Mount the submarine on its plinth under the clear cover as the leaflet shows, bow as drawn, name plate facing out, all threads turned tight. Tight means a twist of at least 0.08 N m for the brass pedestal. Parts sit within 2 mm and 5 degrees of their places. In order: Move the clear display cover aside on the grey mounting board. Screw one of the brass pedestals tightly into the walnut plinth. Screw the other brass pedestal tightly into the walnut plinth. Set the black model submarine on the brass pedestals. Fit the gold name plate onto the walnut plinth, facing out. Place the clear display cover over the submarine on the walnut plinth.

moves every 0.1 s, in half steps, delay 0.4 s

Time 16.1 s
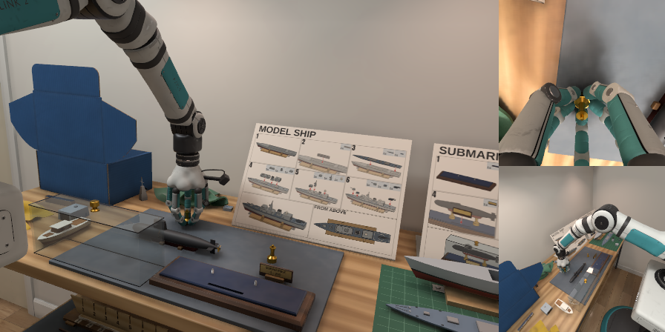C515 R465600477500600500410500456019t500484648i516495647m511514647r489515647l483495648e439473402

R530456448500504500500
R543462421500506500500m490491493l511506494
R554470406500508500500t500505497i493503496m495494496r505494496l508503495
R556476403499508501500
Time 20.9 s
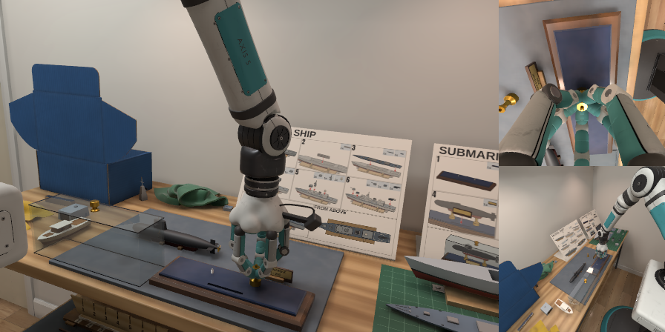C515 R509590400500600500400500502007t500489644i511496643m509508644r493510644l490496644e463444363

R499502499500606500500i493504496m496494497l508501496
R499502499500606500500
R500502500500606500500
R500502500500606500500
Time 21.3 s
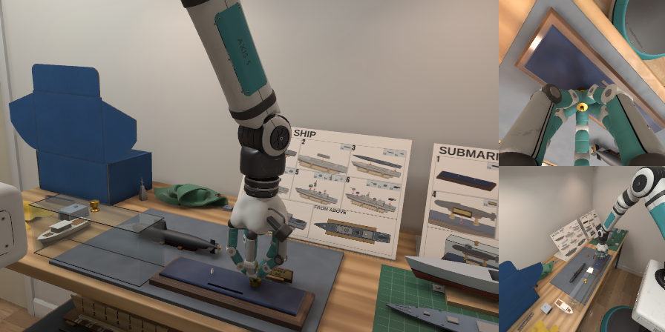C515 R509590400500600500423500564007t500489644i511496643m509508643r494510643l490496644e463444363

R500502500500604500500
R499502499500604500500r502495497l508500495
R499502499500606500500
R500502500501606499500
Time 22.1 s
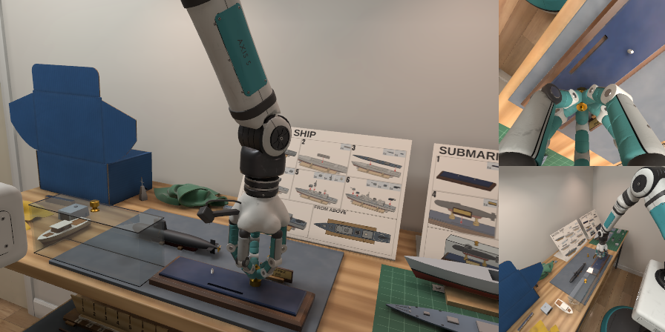C515 R509590400500600500561500579007t500489644i510496643m509507644r493509643l489496644e463445364

R499502499500606500500
R499500499500606500500
R500500497500606500500
R500500497500604500500
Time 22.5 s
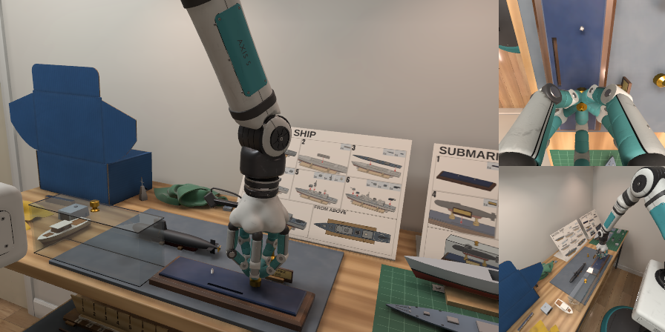C515 R509590400500600500599500514007t500489644i510496643m508507644r493509643l489495643e463445363

R500500497500604500500
R499500499500604500500
R499500499500604500500
R499500499500604500500
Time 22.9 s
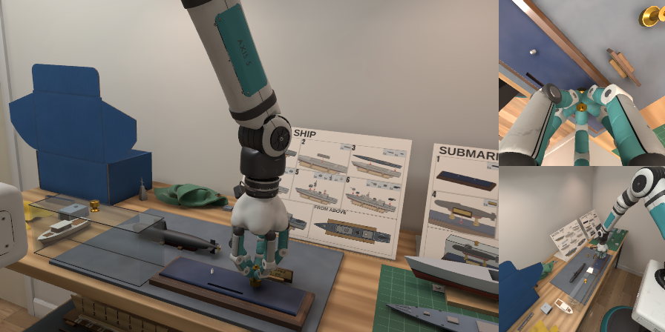C515 R509590400500600500574500433007t500489644i510497643m508508643r493509643l489495643e463445364

R499500499500604500500
R499500499500586500500
R499500499499546499500
Rm495493495r502495498l508500496
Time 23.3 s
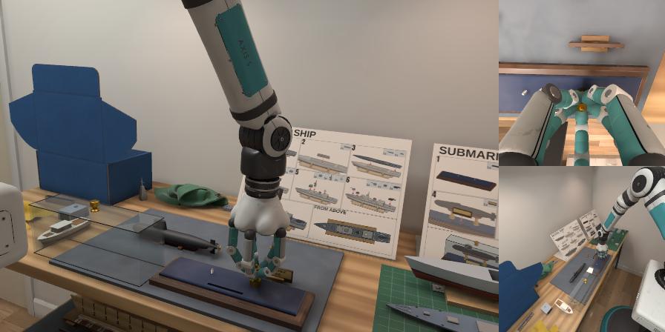C515 R509591400500600500516500401007t500489644i510497643m508508643r493510643l489495643e463445363

hold
hold
Rt500503499i496502498m497496498r501497499l505500498
Rt500501500i500501500m500499500r500500499l501500500
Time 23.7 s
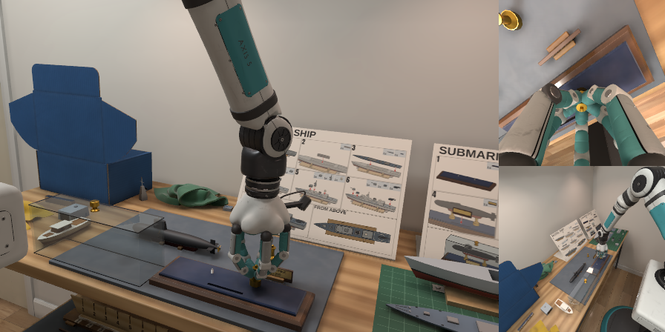C515 R509591400500600500459500409007t500489644i510497643m508508643r493510643l489495643e463445364

Rt500499500i501500500m500501500r500501500l499500500
Rm500501500
R499500499501498501500t500499499i501500499m500501499r499501499l499499499
R499498499501490501500t500499500m501501500r499501500
R500498497501454499500t500496500i504498500m503503500r497504500l496498500
R499498499501416499500t500493502i506498502m504506502r496505502l494498502
R499500499500396500500t500492502i507498503m504506502r496506502l493499502
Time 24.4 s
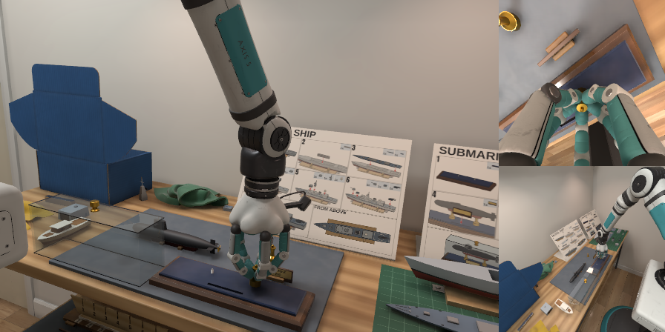C515 R509591400500600500459500409009t500488644i512496643m509509644r492511644l488495644e463445364

R500500500500392500500t500494502i506498503m502506502l494499502
R500502500500392500500t500496501m501504501r498503502
R499502499500392500500i503499501l498499501
R500502497500392500500l498500501
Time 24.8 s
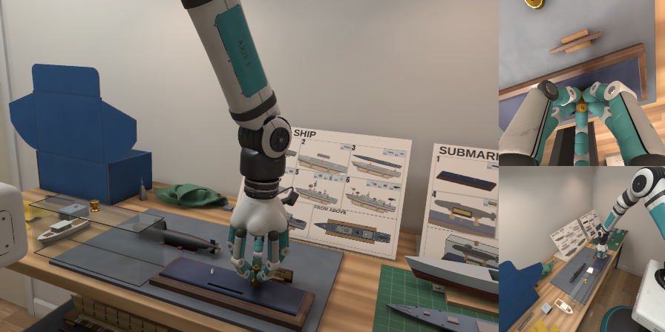C515 R509591400500600500510500401021t500481645i517495644m512514645r489515645l483493645e463445364

R500500497500392500500l499500501
R500500497500392500500
R499502499501392501500
R499502499501392501500
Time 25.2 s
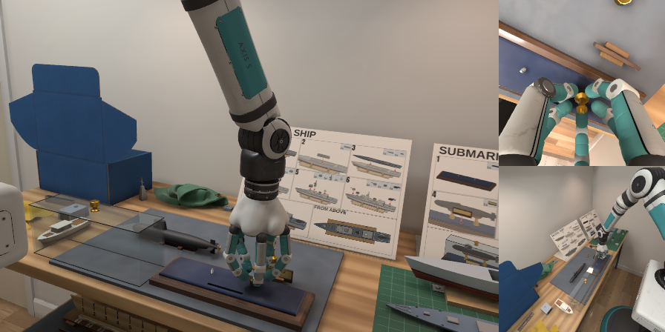C515 R509592400500600500572500430028t500478646i521493646m513518646r487518647l479493646e463445364

R500502500501392499500
R500502500501392499500
R499502499500392500500
R499500499500392500500
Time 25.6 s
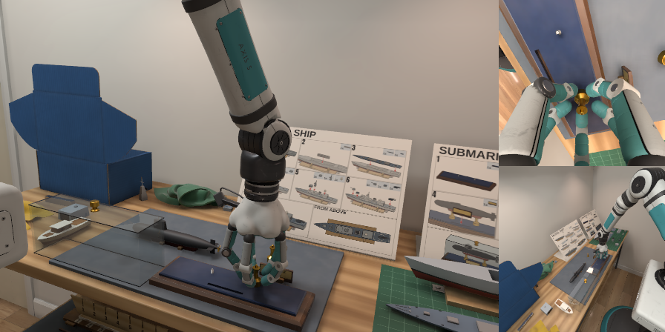C515 R509592400499600500599501513029t500477646i522493646m513518646r487518647l478493647e464446364

R499500499500392500500
R499502499500392500500
R500502497500392500500
R500502497500392500500
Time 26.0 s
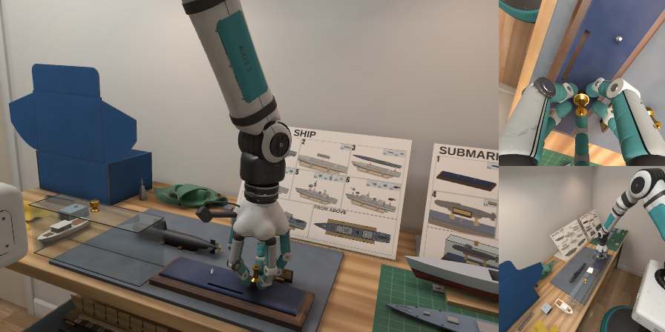C515 R509593400500600500560500580029t500477646i522493646m513518646r487518647l478493647e464446364

R499502499500392500500
R499502499500392500500
R499500499500392500500
R499500499501392499500
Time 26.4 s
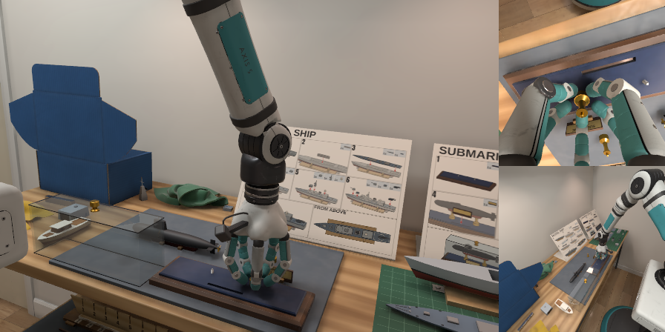C515 R509593400500600500494500600029t500477646i522493646m513518646r487518647l478493647e464446364

R499500499501392499500
R499500499500392500500
R499498499500392500500
R499498499500394500500
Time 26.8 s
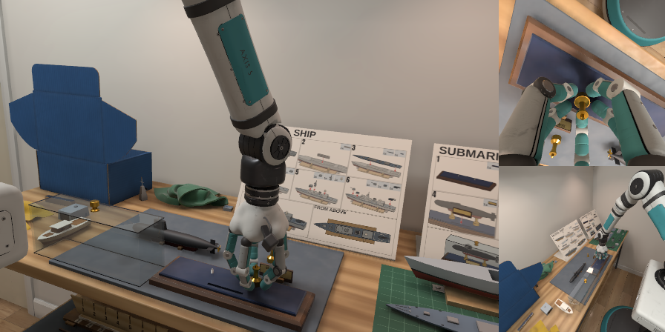C515 R509594400500600500418500557029t500477646i522493646m513518646r487518647l478493647e465447365

R500498497500424500500
R500498497500466500500
hold
R499498499
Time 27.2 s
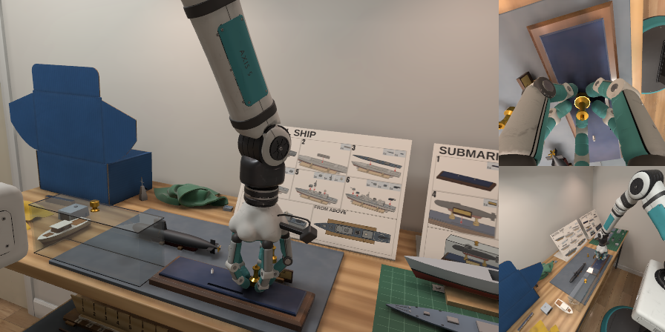C515 R509594400500600500402500482029t500477646i522493646m513518646r487518647l478493647e465447365

Rr501499500l501500500
Rt500504500i496501500m498497500r503496500l504501500
Rt500505500l505502500
Ri495501500m498497500r503496500l505502500
R499500499t500505500i495502500m498496500r503496500l505502500
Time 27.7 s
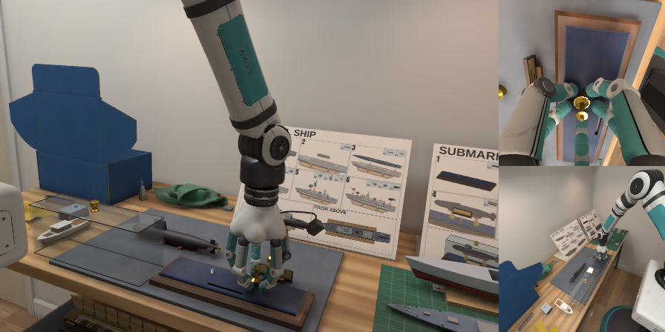C515 R509594400500600500406500467029t500477646i522493646m513518646r487518647l478493647e465447365

Rt500504500i495502500m498497500l504501500
R499498499500502500500t500502500m497496500r501499499l501500499
R499500499500532500500t500502498i496501497m497497498r503495497l505502497
R499502499500572500500t500506496i491503494m494493495r506491494l510503494
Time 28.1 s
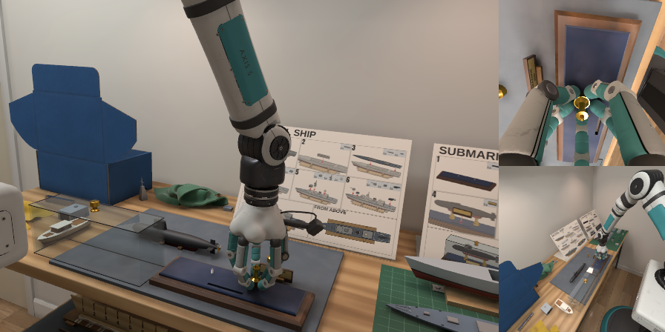C515 R509594400500600500406500467020t500482647i517494647m511515646r490514647l483494647e465447365

R499500499500598500500t500507496i490503494m494492494r507490494l512504494
R499500499500604500500t500508496i489504494m493492494r507490494l512504494
R499500499500604500500t500509496i488504493m492491493r508489493l513505493
R499500499500604500500t500509495i487505492m492491493
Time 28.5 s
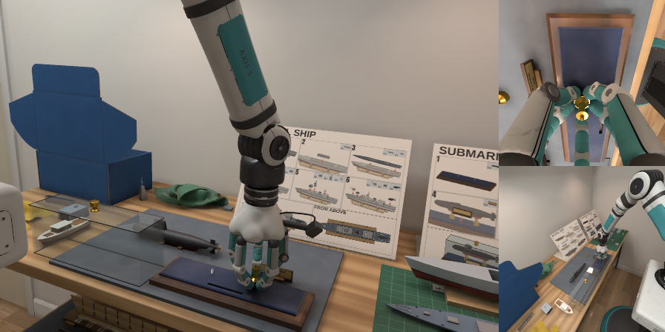C515 R509594400500600500401500483018t500483647i516495647m510514647r490513647l484495647e465447365

R499500499500604500500
R499500499500604500500r507488492
R499500499500604500500i488504493
R499500499500604500500
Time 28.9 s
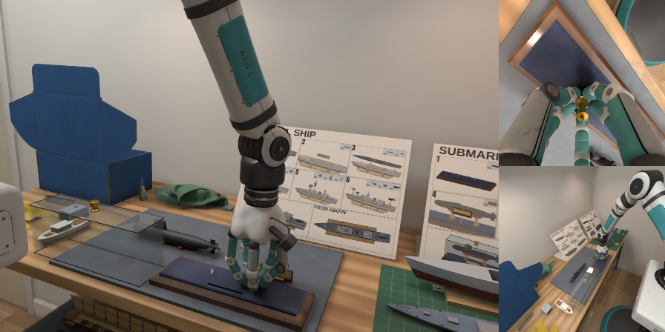C515 R509595400500600500423500564016t500484646i515495646m510513646r491513646l485495646e465447365

R499500499500604500500
R499500499500604500500
R499500499500604500500
R499500499500604500500
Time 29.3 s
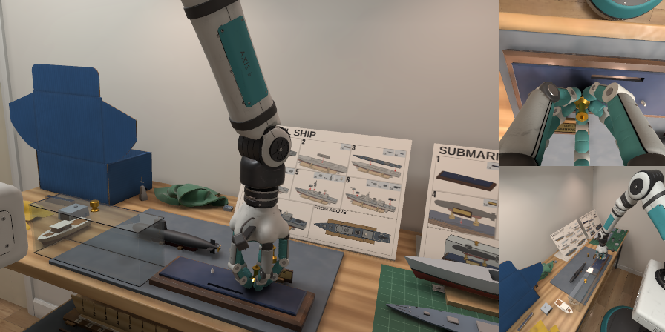C515 R509595400500600500479500598016t500484646i515495646m510513646r491512646l485495646e465447365

R499500499500606500500
R499500499500606500500
R499500499500604500500
R499498499500604500500
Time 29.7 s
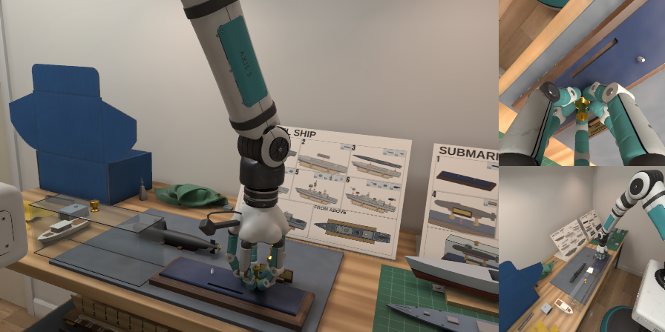C515 R509595400500600500553500585016t500484646i515495646m510513646r491512646l485495646e465447365

R499498499500604500500
R500500500500604500500
R499500499500604500500
R499498499501604499500
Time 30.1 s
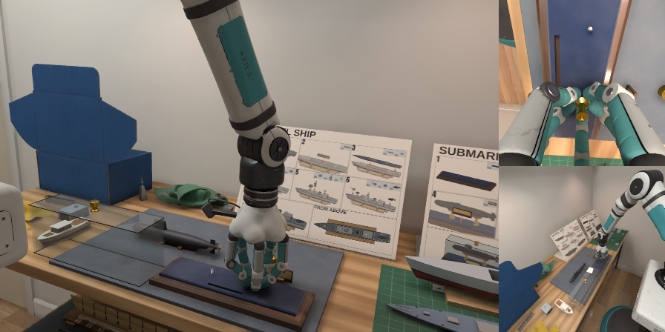C515 R509595400500600500599500513016t500484646i515495646m510513646r491513646l485495646e465447365

R499498499501604499500
R500498500500604500500
R500498500500604500500m491491493
R499498499500604500500
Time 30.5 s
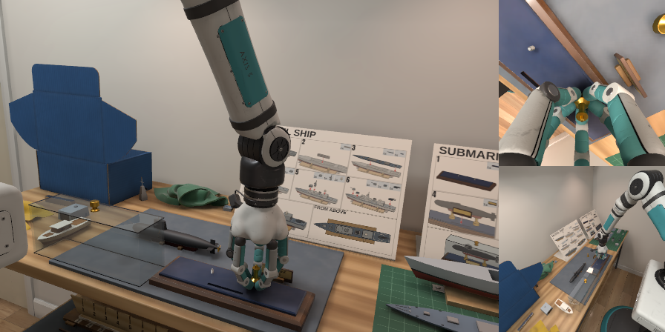C515 R509595400500600500581500441016t500484646i515495646m510513646r491513646l485495646e465447365

R499498499501604499500
R499498499500596500500
R499498499500558500500
hold
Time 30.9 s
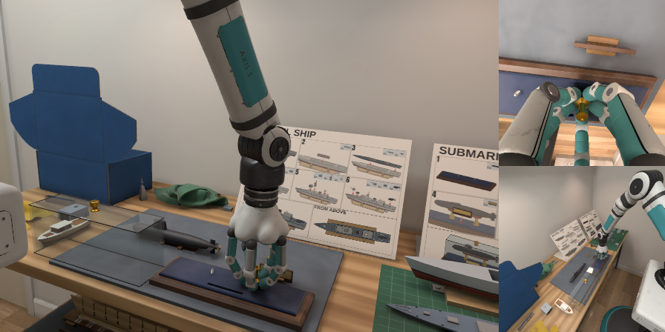C515 R509595400500600500517500401016t500484646i515495646m510513646r491513646l485495646e465447365

Rt500507497i489502495m492493495r506490494l511505494
hold
Rt500504498i494501497m495496497r503494497l506503497
Rt500501499i498501499m499498499r501498499l502501499
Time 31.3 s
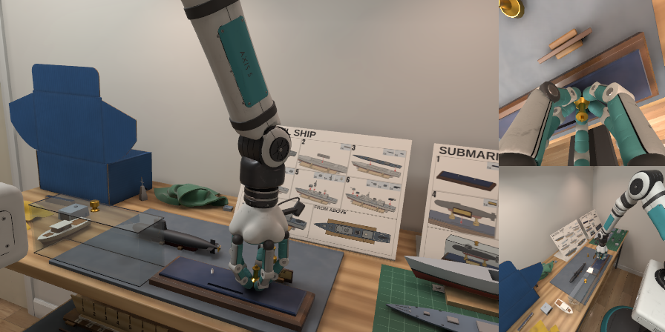C515 R509595400500600500472500404016t500484646i515495646m510513646r491513646l485495646e465447365

Rt500500499i500500499m501500500r500501500l500499500
Rt500499500i500500499
R499498499500488500500i501500500m500501500r500500499l499500500
R499498499500452500500t500499500i501500500r499501500
R500498500500416500500t500497499i503499499m502503499r498503499l496499499
R500498500500400500500t500496499i504498499m502503499r497504499l496499499
R500498497500396500500t500497500r498503500
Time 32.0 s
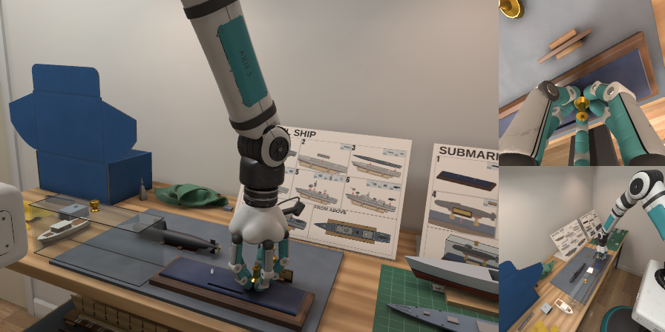C515 R509595400500600500476500403019t500482646i517495646m511515646r490514647l484494647e465447365

R500498497500396500500i502499500m501501500
R500498497501396501500t500499501i501500501m500501501r499501501l498500501
R499498499501396501500m500501501r499501500
R499498499500396500500t500499501
